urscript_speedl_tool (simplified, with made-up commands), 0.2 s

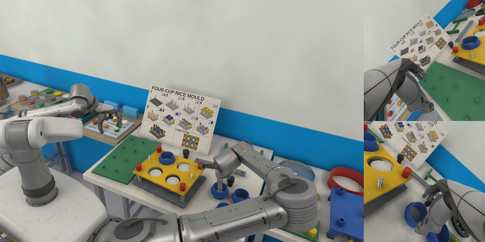R 186 819 847, 0 100 0, 27 0 96, 74, tips 11 6 134, 25 96 136, 7 96 135, -11 43 71. L -322 706 1079, 1 100 0, -72 0 -70, 71, tips 12 -7 134, 26 -94 136, 7 -94 135, -10 -44 71. Base. Camera 893, 1 52 85, 100 -3 0

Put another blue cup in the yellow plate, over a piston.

right: speedl(in_tool([0.000, 0.000, 0.067, 0.00, 0.00, 0.00]), a=5)
right: rq_move(88)
right: set_thumb([0.006, 0.026, 0.000])
right: set_index([0.000, -0.021, 0.000])
right: set_middle([0.000, -0.024, 0.000])
right: set_ring([0.000, 0.000, 0.000])
left: speedl(in_tool([0.000, 0.002, 0.000, 0.00, 0.00, 0.00]), a=5)
left: rq_move(81)
left: set_thumb([0.000, 0.000, 0.000])
left: set_index([0.000, 0.000, 0.000])
left: set_middle([0.000, 0.000, 0.000])
left: set_ring([0.000, 0.000, 0.000])
set_base([0.000, 0.000, 0.00])
